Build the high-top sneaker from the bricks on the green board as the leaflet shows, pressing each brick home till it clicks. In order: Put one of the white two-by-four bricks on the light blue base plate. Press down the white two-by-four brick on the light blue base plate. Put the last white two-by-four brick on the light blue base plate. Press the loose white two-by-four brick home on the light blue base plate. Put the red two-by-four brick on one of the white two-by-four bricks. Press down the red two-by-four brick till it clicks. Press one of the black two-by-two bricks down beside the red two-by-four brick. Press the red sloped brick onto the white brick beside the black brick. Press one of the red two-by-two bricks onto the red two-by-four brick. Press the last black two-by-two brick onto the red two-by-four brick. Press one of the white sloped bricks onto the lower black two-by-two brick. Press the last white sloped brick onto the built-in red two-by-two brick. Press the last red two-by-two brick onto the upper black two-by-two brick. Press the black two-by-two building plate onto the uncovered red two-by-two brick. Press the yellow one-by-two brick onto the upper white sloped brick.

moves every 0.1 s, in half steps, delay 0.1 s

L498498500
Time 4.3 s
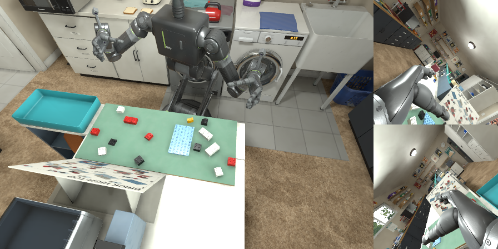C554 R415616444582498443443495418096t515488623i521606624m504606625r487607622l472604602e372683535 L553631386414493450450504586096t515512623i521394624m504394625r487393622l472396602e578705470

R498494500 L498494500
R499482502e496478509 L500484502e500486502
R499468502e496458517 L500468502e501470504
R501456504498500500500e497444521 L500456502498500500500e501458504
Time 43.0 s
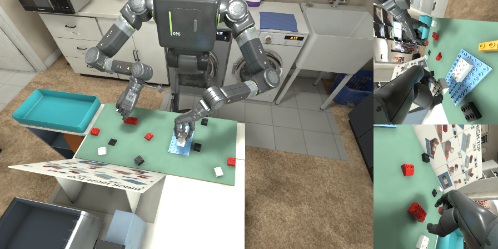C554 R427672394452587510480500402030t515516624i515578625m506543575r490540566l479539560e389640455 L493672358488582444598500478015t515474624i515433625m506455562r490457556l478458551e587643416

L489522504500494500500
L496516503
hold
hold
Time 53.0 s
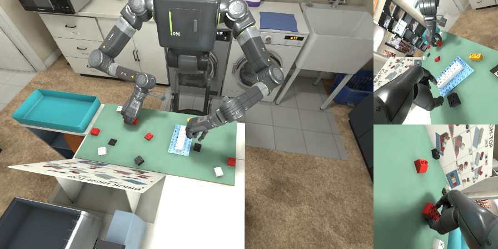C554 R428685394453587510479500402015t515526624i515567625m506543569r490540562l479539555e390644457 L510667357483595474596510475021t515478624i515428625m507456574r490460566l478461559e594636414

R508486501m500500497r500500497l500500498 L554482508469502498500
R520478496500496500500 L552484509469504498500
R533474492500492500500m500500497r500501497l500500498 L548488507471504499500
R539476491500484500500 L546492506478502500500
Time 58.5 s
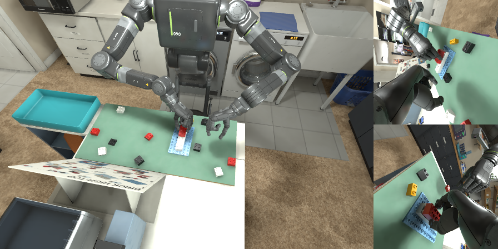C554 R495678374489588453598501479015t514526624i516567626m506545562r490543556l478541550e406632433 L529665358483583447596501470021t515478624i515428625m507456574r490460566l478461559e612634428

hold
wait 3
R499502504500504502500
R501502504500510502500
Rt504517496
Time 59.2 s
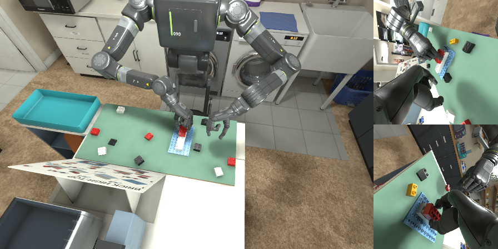C554 R495678374487587453597501476015t514526624i516567626m506545562r490543556l478541550e406632433 L529665358483583447596501471021t515478624i515428625m507456574r490460566l478461559e612634428

hold
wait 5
R500500502t502509498i500492498
R500498502502500498500t500501500i500500501
R498494500509498494500t500499500i500501500
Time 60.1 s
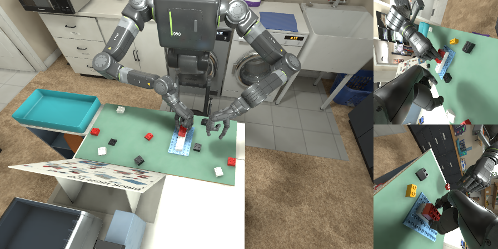C554 R495678374487588454597501475016t514525624i515567626m506545562r490543556l478541550e407633433 L529665358483583447596501470021t515478624i515428625m507456574r490460566l478461559e612634428

R495486497518496489500t500499500i500502500
R495476495523494484500t501498500i501502500
R493472495527494481500t500498500i500503500
R478476492529494479500t500497500
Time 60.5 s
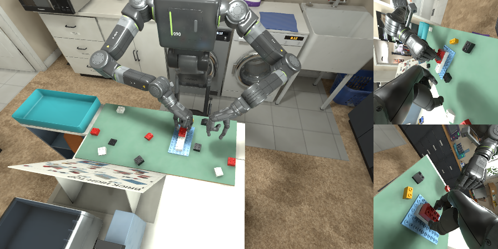C554 R495675374498595468598495479020t514523625i516570626m506545562r490543556l478541550e405628432 L529665358483583447596501471021t515478624i515428625m507456574r490460566l478461559e612634429

R461486487531494478500t500499500m500499504r500499502l500500502
R458494483529492479500m500498507r500500504l500499503
R467500488527492481500t501500500m500498508r500499504l501498506
R481506495518496487500m500500506r500497504l500499503
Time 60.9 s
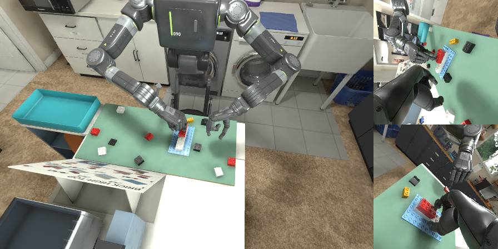C554 R488673371514598488597484481021t514521625i515572626m506543569r490543559l478540554e403628433 L529665358483583447596500470021t515478624i515428625m507456574r490460566l478461559e612634429

R494512501t501500500i500500499m500501505r500497504
R499518504r500499504l500500502e504504499
R498520502r500500504
R496526503r500500502l500500502
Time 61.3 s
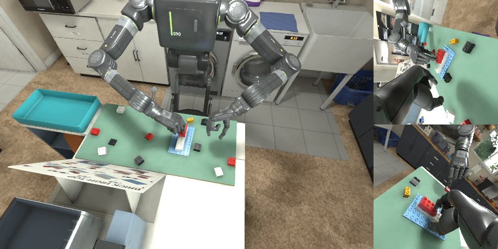C554 R488676371517598491596482481022t515521625i515572625m506544573r490540564l478540557e403630433 L529665358483583447596501471021t515478624i515428625m507456574r490460566l478461559e612633429

R496530503i500499501r500500502l500500502
hold
R497524505l501500501
R499508504i499501501
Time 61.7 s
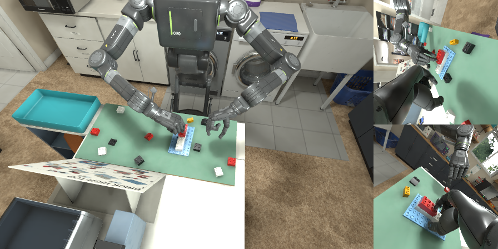C554 R488676371519598490596480481021t515521625i515571625m506544574r490540566l478540559e403631434 L529665358483583447596500470021t515478624i515428625m507456574r490460566l478461559e612634429

R499492504l501499501
R501484508
R503480518
R505486536i500499500m500500501
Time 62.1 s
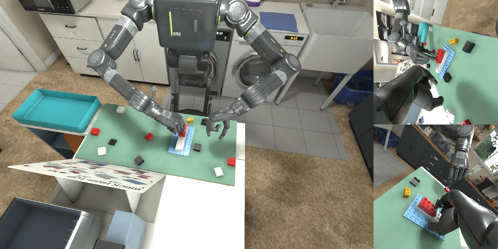C554 R488674372516598492597482481022t515521625i514572626m506544574r490540566l479539560e402629434 L529665358483583447596501471021t515478624i515428625m507456574r490460566l478461559e612634429

R507494548
R505506538
R501514518
R499520504
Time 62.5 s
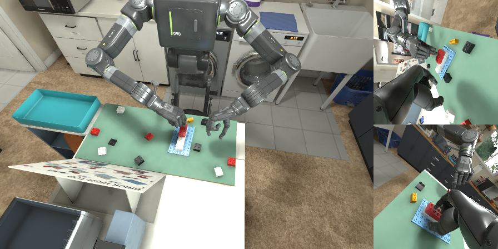C554 R489675379516598491597483481021t515521625i515572626m507543574r490540566l479539560e400630436 L529665358483583447596501471021t515478624i515428625m507456574r490460566l478461559e612634429

R500522502
R498526502i500501500e504506499
R496528501
R494528501
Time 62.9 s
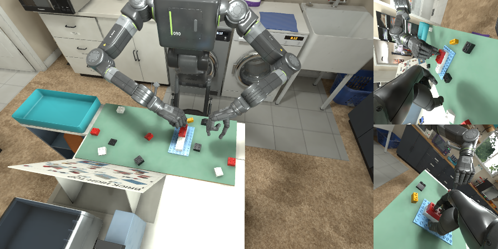C554 R490676379518598490596480482021t515521625i515571625m507544574r490540566l479539560e400630436 L529665358483583447596500470021t515478624i515428625m507456574r490460566l478461559e612634428

R496524501
R496508501
R496490501
R498482498i501499500
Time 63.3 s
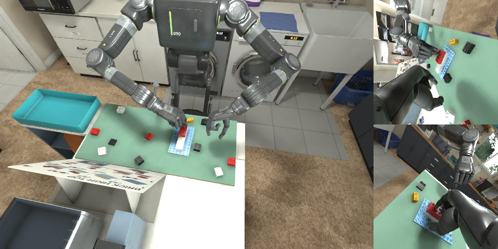C554 R489676379517598491596482481022t515521625i515573626m507544574r490540566l479539560e399630436 L529665358483583447596501471021t515478624i515428625m507456574r490460566l478461559e612634428

R495478495
R490484490i500499500
R485490482 L499496504
R487500486
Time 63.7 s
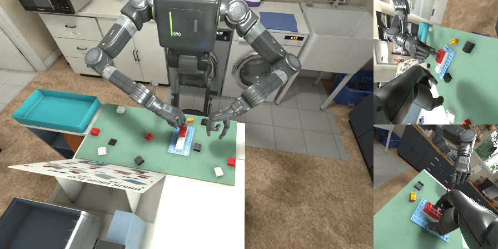C554 R488673376516598491597482481021t515521625i515572626m507544574r490540566l479539560e400628435 L529665358483583447596501471021t515478624i515428625m507456574r490460566l478461559e612634429

R493510495
R498520500
R498524502
R496526503
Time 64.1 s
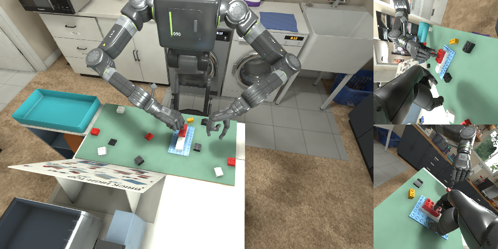C554 R487676375517598491597482481022t515521625i515573626m507544574r490540566l479539560e400630436 L529665358483583447596501471021t515478624i515428625m507456574r490460566l478461559e612634429

R496530503
R494530503
hold
hold
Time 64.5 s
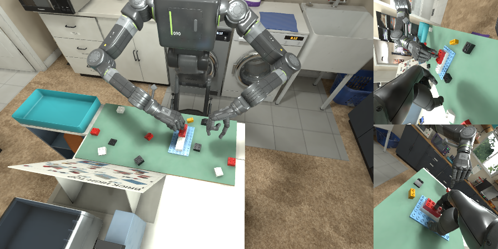C554 R487676375519598490596480481022t515521625i515572625m507544574r490540566l479539560e401631436 L529665358483583447596500470021t515478624i515428625m507456574r490460566l478461559e612634428

hold
hold
R498514500i501499501 L493502497t500505500i499494500
R500502500 L485504497t500507500i499493500
R502494500i501498501 L471508495t500506500i500494500
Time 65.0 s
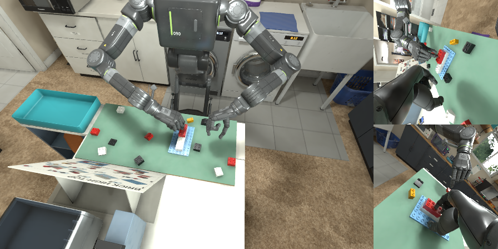C554 R487676375518598490596480481022t515521625i515572625m507544574r490540566l479539560e401631436 L528665358483583447596501470024t515480624i515426625m507456574r490460566l478461559e611634428

R500486502i500499500 L460512495
R496480503e497482492 L451520497
R491478504 L445524498
R479476508500504502500i499501500 L447524500
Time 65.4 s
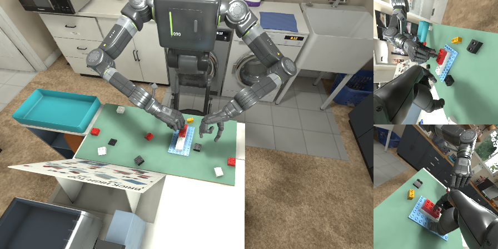C554 R487673375516598491597482481021t515521625i515571626m507544574r490540566l479539560e400628435 L520669356483583447596501470031t515485624i515422625m507456574r490460566l478461559e605638424

R469474508498510502500 L455524500
R467478508496518503500 L469522499
R467484508496526503500 L482520501
R467486508495532505500 L490514502
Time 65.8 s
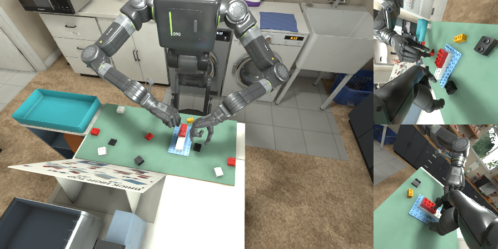C554 R481669376513598489595484472021t515521625i515571626m507544574r490540566l479539560e393625439 L512674356483583447596500470031t515485624i515422625m507456574r490460566l478461559e599642422

R469486508495536505500
R469488508495538505500 L500500502
R467490508495538505500
R467492508495538507500
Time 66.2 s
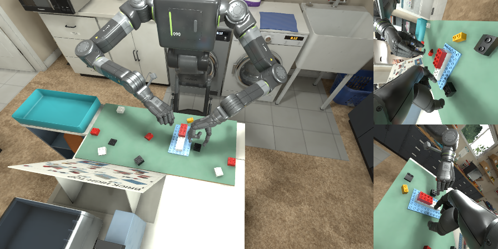C554 R474667377506598482585486449021t515521625i515571626m507544574r490540566l479539560e387623444 L511676356483583447596500470031t515485624i515422625m507456574r490460566l478461559e599642422

R467492508497538507500
R467492508498538509500
R467492508498540509500
R469492506498540509500
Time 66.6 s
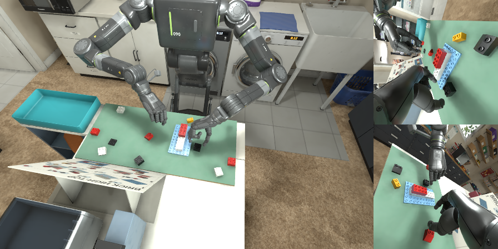C554 R467665378495598480568488428021t515521625i515571626m507544574r490540566l479539560e385625447 L511676356483583447596501471031t515485624i515422625m507456574r490460566l478461559e599642422

R469494506498538509500
R469494506499538508500e503500495
R467494506499538508500
R467494506499538508500
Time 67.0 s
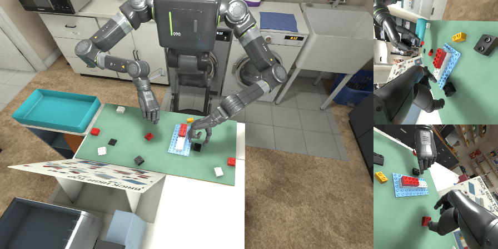C554 R459664379485597482546491412021t515521625i515571626m507544574r490540566l479539560e386625447 L511676356483583447596500471031t515485624i515422625m507456574r490460566l478461559e599642422

R469496506499538508500
R469494506501538508500
R467494506502538510500
R466496504502538510500
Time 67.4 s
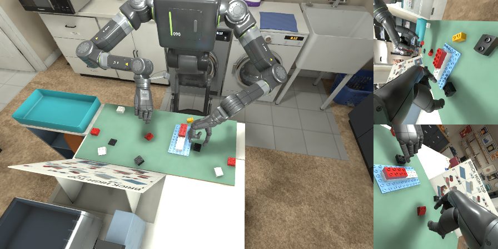C554 R452664380475596488520493402021t515521625i515571626m507544574r490540566l479539560e388627445 L511676356483583447596500471031t515485624i515422625m507456574r490460566l478461559e599642422

R466498504503538508500
R466496504503538508500
R466496504503538508500e515496483
R464496505505538507500e515494483
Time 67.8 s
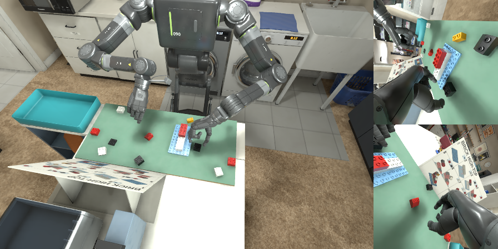C554 R444663381468595498493495400021t515521625i515571626m507544574r490540566l479539560e391627442 L511676356483583447596500471031t515485624i515422625m507456574r490460566l478461559e599642422

R464498505505538507500e516500485
R464498505505538507500e516502485
R464500505505538507500e514502487
R466500504505536507500e512494486
